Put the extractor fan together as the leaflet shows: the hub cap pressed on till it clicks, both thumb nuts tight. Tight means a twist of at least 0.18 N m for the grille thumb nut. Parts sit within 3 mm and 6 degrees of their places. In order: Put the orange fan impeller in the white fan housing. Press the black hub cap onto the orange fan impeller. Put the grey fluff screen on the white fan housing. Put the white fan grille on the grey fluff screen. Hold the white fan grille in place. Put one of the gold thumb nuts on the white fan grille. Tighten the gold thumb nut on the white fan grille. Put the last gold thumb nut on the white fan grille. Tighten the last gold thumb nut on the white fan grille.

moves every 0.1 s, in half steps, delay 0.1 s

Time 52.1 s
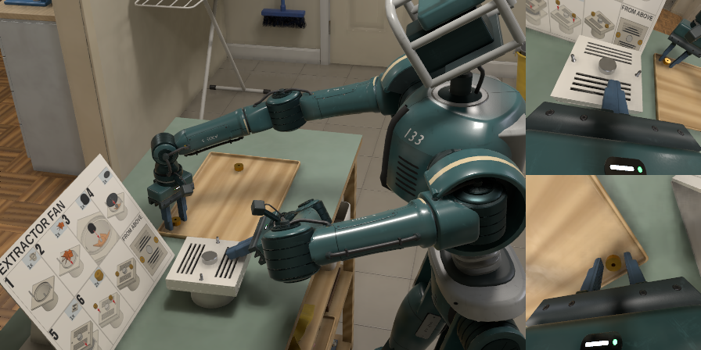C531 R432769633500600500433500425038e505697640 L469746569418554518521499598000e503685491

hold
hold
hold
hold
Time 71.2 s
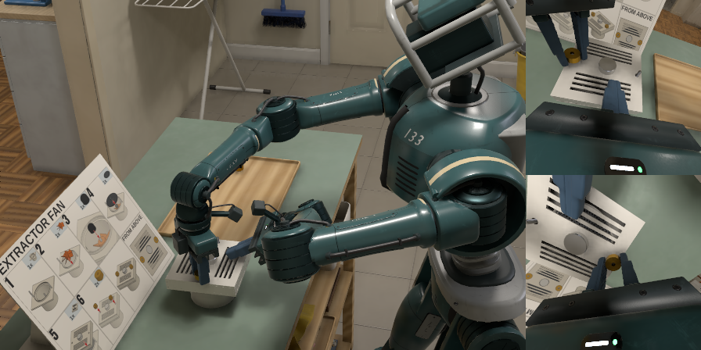C531 R456746552500600500537500407025e499689613 L469746569418554518521499598000e502685491

R499502502502618501500
R499502502502620501500
R497502500502618501500
R497502500502620501500
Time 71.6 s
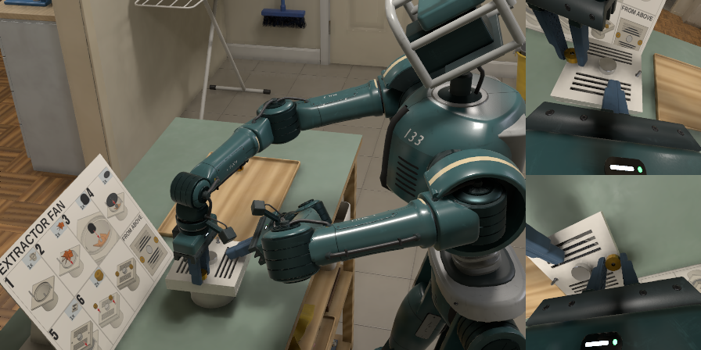C531 R456746553500600500451500413025e500690613 L469746569418554518521499598000e502685491

R497502500502620501500
R497502500500622503500
R498502499500620503500
R498502499499618502500
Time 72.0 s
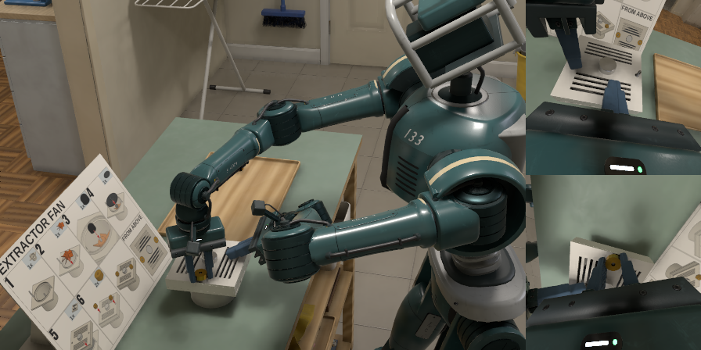C531 R456746553500600501401500484025e500691613 L469746569418554518521499598000e502685491

R498502499499620502500
R497502500500618503500
R497502500502620501500e504514498
R497502500502622501500
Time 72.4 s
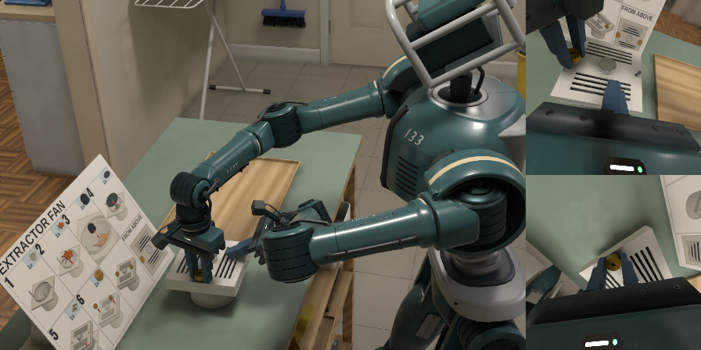C531 R456746553500600500425500566025e500692613 L469746569418554518521499598000e502685491

R497502500502620501500
R497502500502618501500
R497502500502620501500
R497502500502618501500
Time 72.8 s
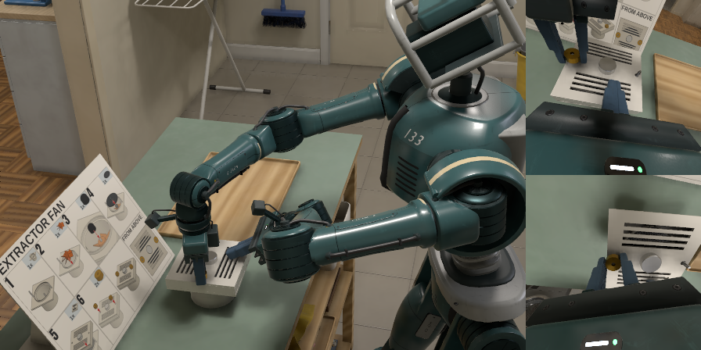C531 R456747553500600500505500600025e501695612 L469746569418554518521499598000e502685491

R497502500502620501500
R497502500502620501500
R497502500502620501500e506516492
R498502499502622501500
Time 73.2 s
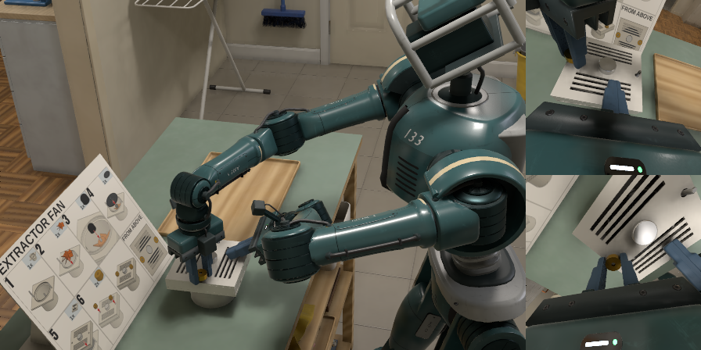C531 R456747553500600500580500560025e501697612 L469746569418554518521499598000e502685491

R498502499502620501500
R498502499502612501500
R498502499500570500500
hold
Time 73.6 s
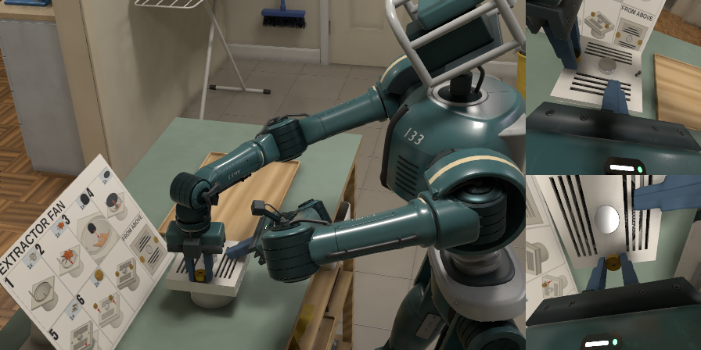C531 R456747553500600501597500477025e503700610 L469746569418554518521499598000e502685491

hold
hold
R498500499500500500511
hold
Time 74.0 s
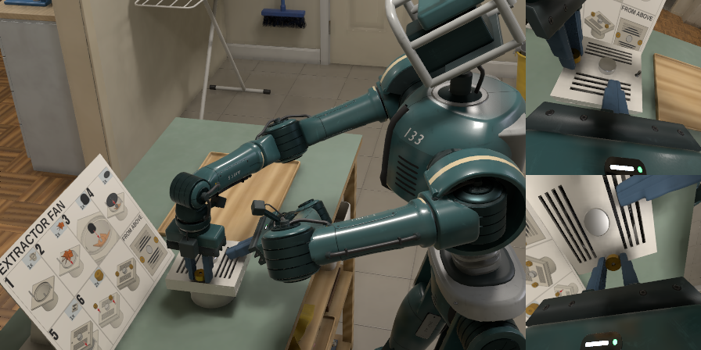C531 R456747553500600501594500466025e503700610 L469746569418554518521499598000e502685491

R497502500
hold
R498504503500474500500
R497502500498426499500
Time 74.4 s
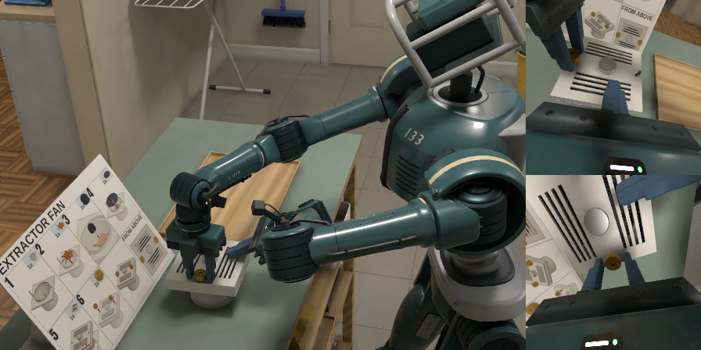C531 R456747553500600501595500468036e503700610 L469746569418554518521499598000e503685491

R497500500498394499500
R497502500500382500500
R497502500501382498500
R497502500500382497500
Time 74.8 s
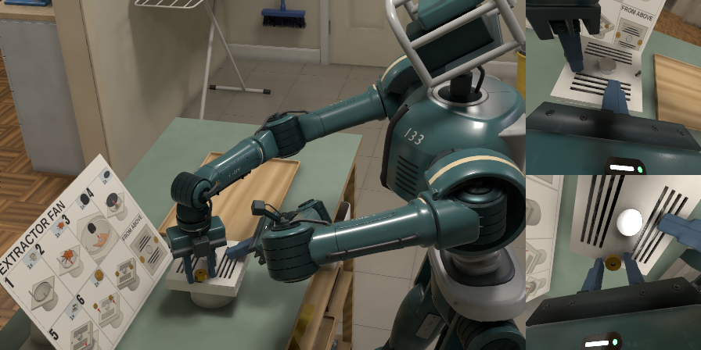C531 R456747553499600500590500543036e502698611 L469746569418554518521499598000e502685491

R497500500500380497500
R497502500500378497500
R497502500498380499500
R497502500498380499500e498496503
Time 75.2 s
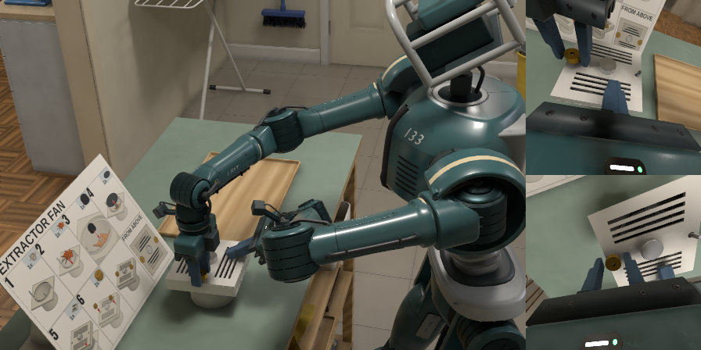C531 R456747553500600500522499597036e501695612 L469746569418554518521499598000e502685491

R497502500501382498500
R498502499500382497500
R498502499498380499500
R496502502498380499500
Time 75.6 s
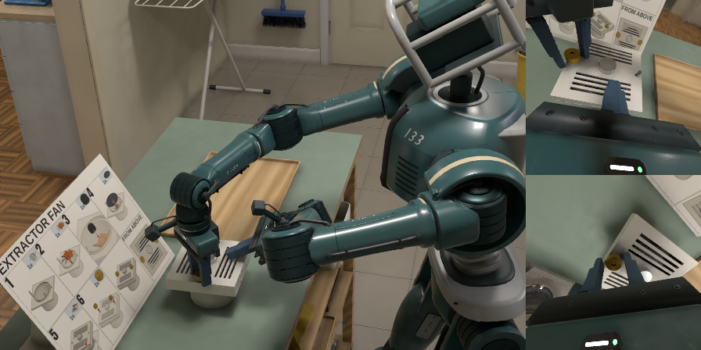C531 R456746552500600500439500579036e500693612 L469746569418554518521499598000e502685491

R497502500500380497500
R497502500500380497500
R498502499498380499500
R497500500500382500500
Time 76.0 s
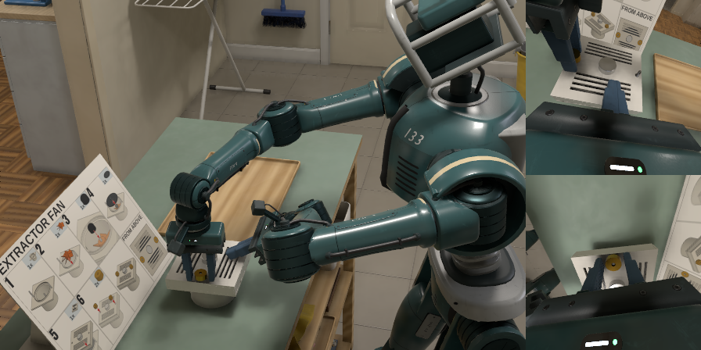C531 R456747553500600500400500501036e500691612 L469746569418554518521499598000e502685491

R497502500501382498500
R498502499500382497500
R497502500500380497500
R497502500500380497500e502502501
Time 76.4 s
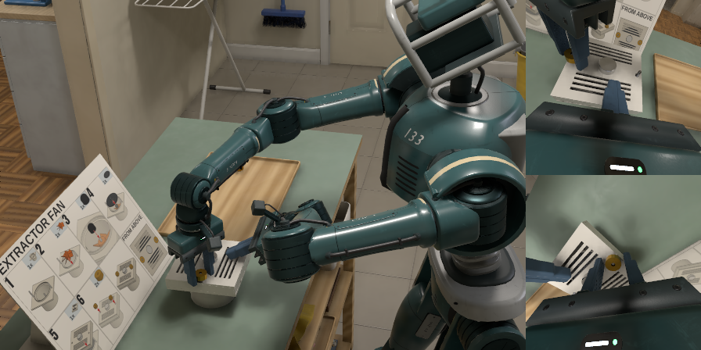C531 R456746552500600500436500423036e500689613 L469746569418554518521499598000e502685491

R497502500500380497500
R498502499500382497500
R497502500498382499500
R497502500498380499500
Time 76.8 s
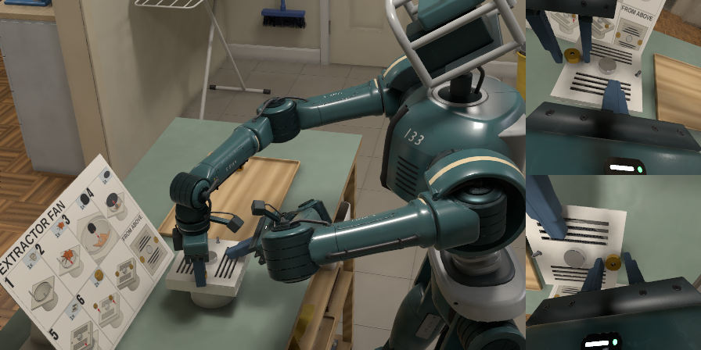C531 R455746552500600500519500402036e500689613 L469746569418554518521499598000e502685491

R499502502501408498464
R498502499501456498500
R497502500500486500500
hold
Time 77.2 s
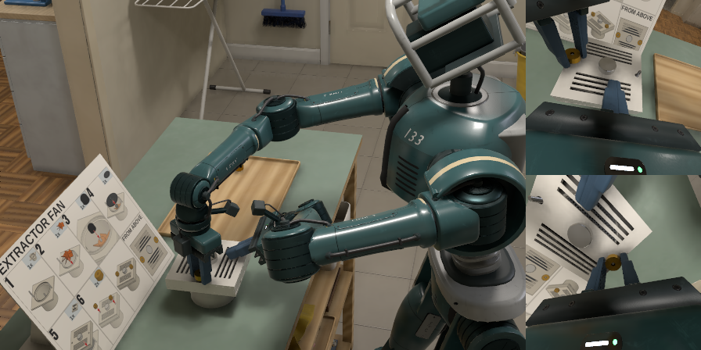C531 R456746552500600500567500426024e499688613 L469746569418554518521499598000e502685491

hold
hold
R497502500500528500500
R497502500500576500500
R497502500502608501500
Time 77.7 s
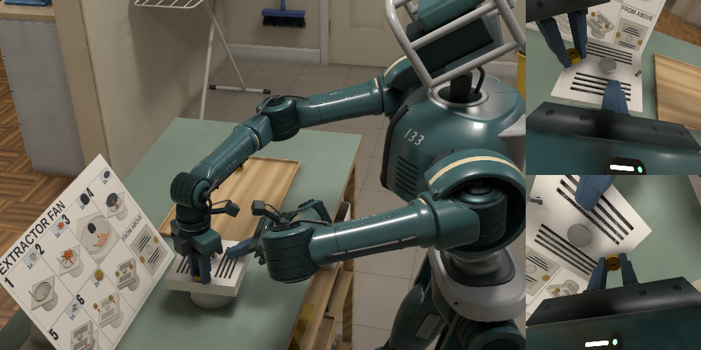C531 R455746552500600500561500421023e499688613 L469746569418554518521499598000e502685491

R497502500502618501500
R497502500500618503500
R497502500502620501500
R497502500502620501500
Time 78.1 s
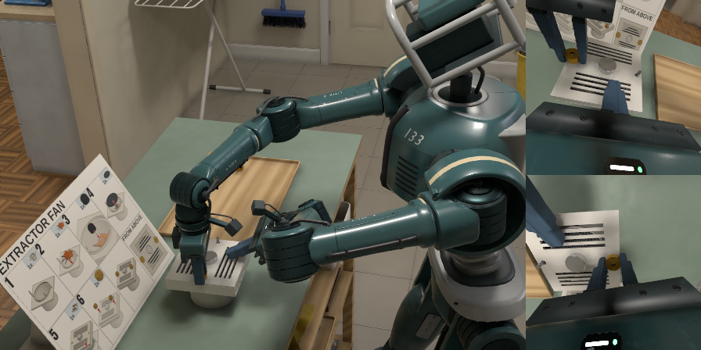C531 R455746553500600500482500402023e500689613 L469746569418554518521499598000e502685491

R497502500502620501500
R497502500502620501500e503512500
R497502500502620501500
R497502500503620502500
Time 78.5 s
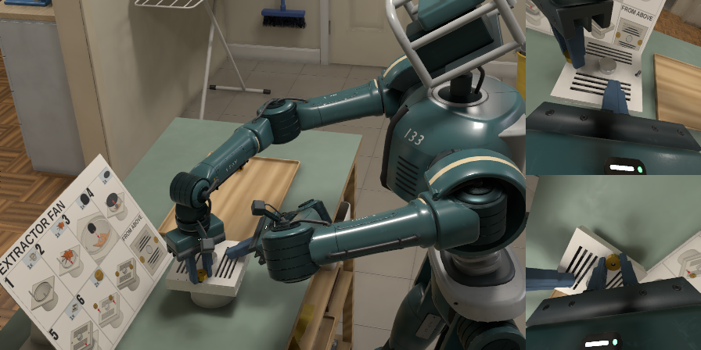C531 R456747553500600500412500452023e500690613 L469746569418554518521499598000e502685491

R497502500503620502500
R497502500500620503500
R497502500500618503500
R497502500500620503500
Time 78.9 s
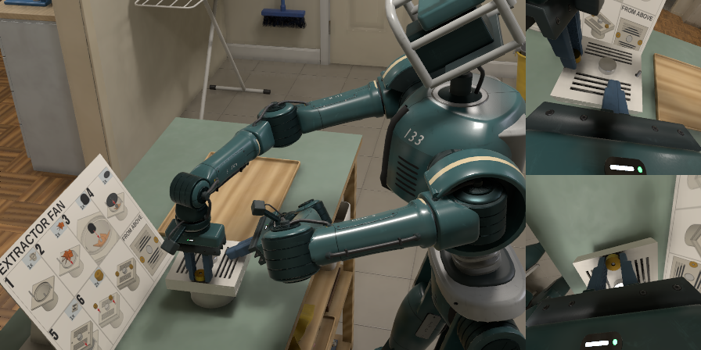C531 R456747553500600500408500538023e500692613 L469746569418554518521499598000e502685491

R497502500502620501500
R497502500502620501500
R497502500503620502500e504514495
R497502500503620502500
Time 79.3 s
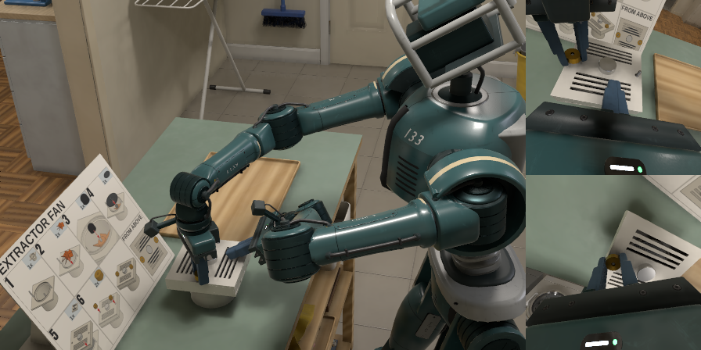C531 R456747553500600499472501596023e500694613 L469746569418554518521499598000e502685491

R497502500502620501500
R497502500502620501500
R497502500502620501500
R497502500502620501500
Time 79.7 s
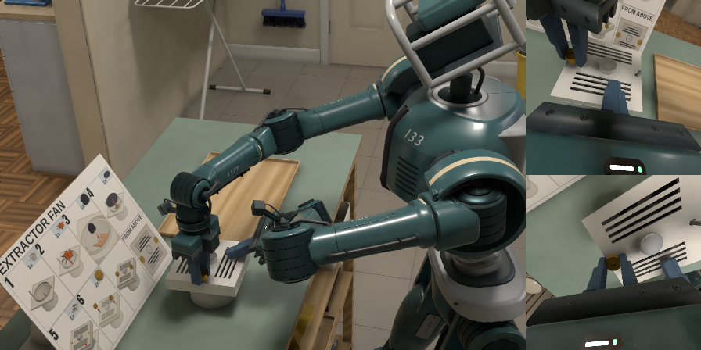C531 R456747553500600500557500582023e501697612 L469746569418554518521499598000e502685491

R497502500502620501500
R497502500502620501500
R497502500502620501500
R497502500502592501500
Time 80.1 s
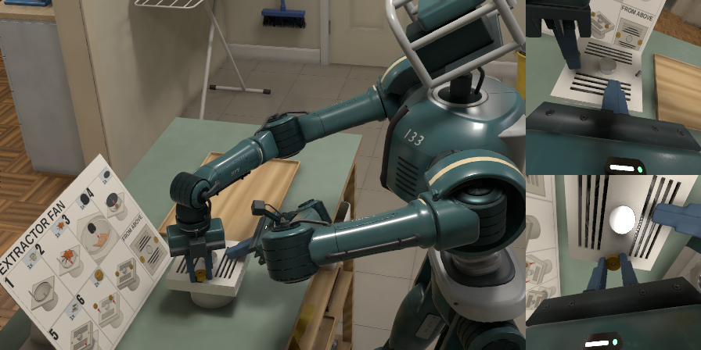C531 R456747553500600500600500507023e502699611 L469746569418554518521499598000e502685491

R497502500502546501500e505510494
hold
hold
hold
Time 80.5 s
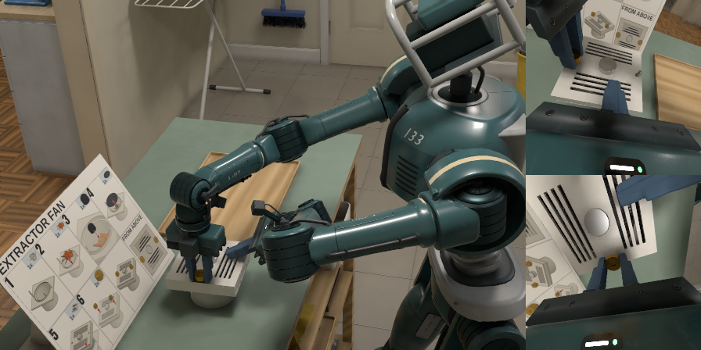C531 R456747553500600500594500465023e503701610 L469746569418554518521499598000e502685491

R497502500502500501513
hold
hold
hold
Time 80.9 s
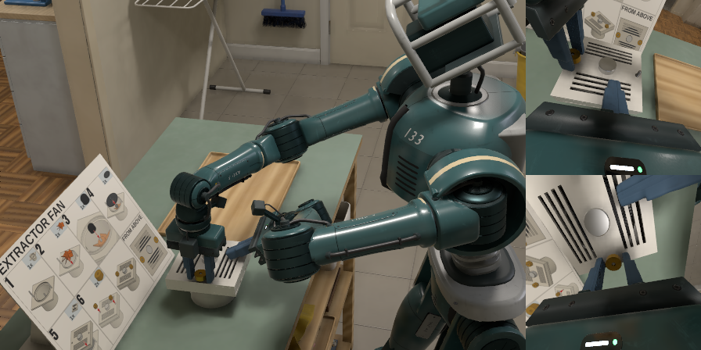C531 R455747553500600500594500465036e503701610 L469746569418554518521499598000e502685491

R497502500500474500500
R497502500500430497500
R497502500500398497500
R497502500498388499500
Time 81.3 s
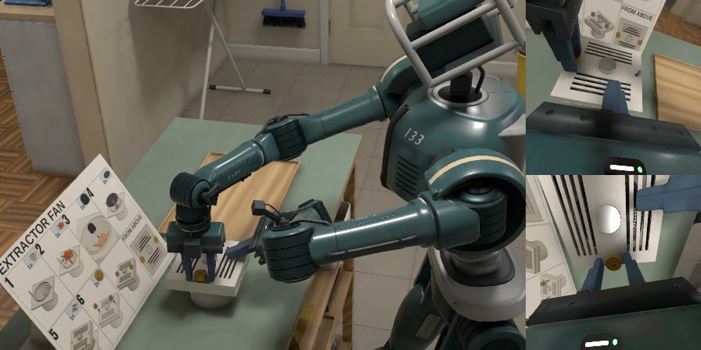C531 R455747553500600500600500499036e502700610 L469746569418554518521499598000e502685491

R497500500498386499500
R498502499501386498500
R498502499501386498500
R498502499498386499500
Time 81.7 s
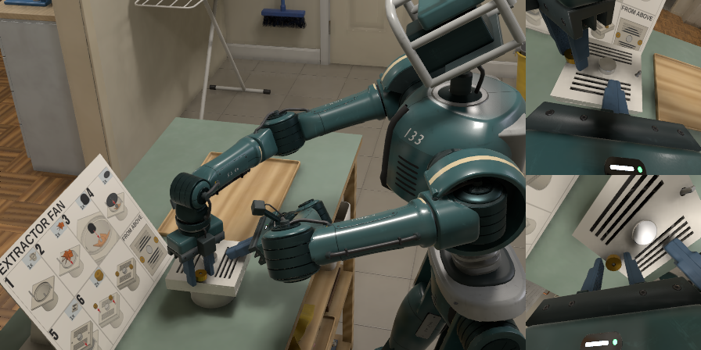C531 R455747553500600501567500574036e501697611 L469746569418554518521499598000e502685491

R499502502498386499500
R496502502500388497500
R497500500500388497500
R498502499498386499500
